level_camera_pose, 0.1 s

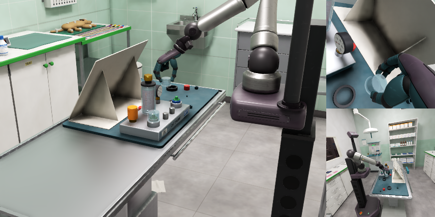R 16 512 1627, -1 100 0, -100 -1 -7, 35, tips 15 21 124, 24 71 125, 6 71 126, -10 41 57, -21 40 52. Base. Camera 635, 0 37 93, 100 0 0
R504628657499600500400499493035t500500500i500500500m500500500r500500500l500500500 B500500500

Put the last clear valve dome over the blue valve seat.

R510624642499600500401499486020t501515497i499492498m500492498
